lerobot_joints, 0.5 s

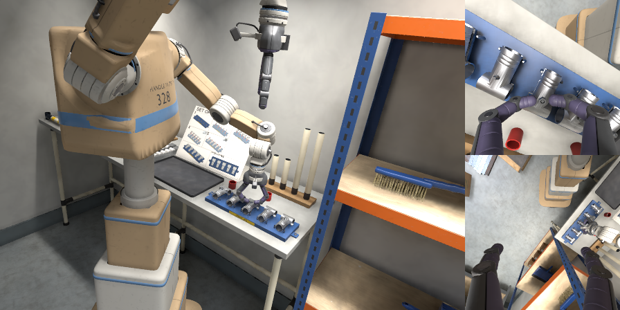R joints 149 12 -121 86 -84 57 61, 364 -189 541, 0 0 -100, 0 100 0, 126, tips 0 -74 146, 0 74 147. L joints 47 3 -49 47 -77 -53 109, 403 136 47, -1 -1 -100, -100 3 1, 17, tips 0 17 130, 0 -16 131. Torso joints 699. Base. Camera 324 -867 670, -2 92 -39, 99 6 10
{"right_j1.pos": 149.0, "right_j2.pos": 12.0, "right_j3.pos": -120.6, "right_j4.pos": 86.5, "right_j5.pos": -83.7, "right_j6.pos": 57.3, "right_j7.pos": 61.4, "right_grip.pos": 100, "right_thumb_x.pos": 0.0, "right_thumb_y.pos": -74.4, "right_thumb_z.pos": 146.1, "right_index_x.pos": 0.0, "right_index_y.pos": 73.7, "right_index_z.pos": 146.7, "left_j1.pos": 46.9, "left_j2.pos": 3.5, "left_j3.pos": -49.1, "left_j4.pos": 47.0, "left_j5.pos": -76.7, "left_j6.pos": -53.0, "left_j7.pos": 108.7, "left_grip.pos": 14, "left_thumb_x.pos": 0.0, "left_thumb_y.pos": 17.2, "left_thumb_z.pos": 129.8, "left_index_x.pos": 0.0, "left_index_y.pos": -16.4, "left_index_z.pos": 130.7, "t1.pos": 698.8, "forward.pos": 0.0, "left.pos": 0.0, "turn_left.pos": 0.0}

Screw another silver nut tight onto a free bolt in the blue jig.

{"right_j1.pos": 149.0, "right_j2.pos": 12.0, "right_j3.pos": -120.6, "right_j4.pos": 86.5, "right_j5.pos": -83.7, "right_j6.pos": 57.3, "right_j7.pos": 61.4, "right_grip.pos": 100, "right_thumb_x.pos": 0.0, "right_thumb_y.pos": -74.4, "right_thumb_z.pos": 146.1, "right_index_x.pos": 0.0, "right_index_y.pos": 73.6, "right_index_z.pos": 146.8, "left_j1.pos": 46.8, "left_j2.pos": 3.9, "left_j3.pos": -49.3, "left_j4.pos": 47.6, "left_j5.pos": -76.4, "left_j6.pos": -53.2, "left_j7.pos": 108.7, "left_grip.pos": 6, "left_thumb_x.pos": 0.0, "left_thumb_y.pos": 12.2, "left_thumb_z.pos": 129.8, "left_index_x.pos": 0.0, "left_index_y.pos": -11.4, "left_index_z.pos": 130.7, "t1.pos": 698.8, "forward.pos": 0.3, "left.pos": 0.0, "turn_left.pos": 0.0}
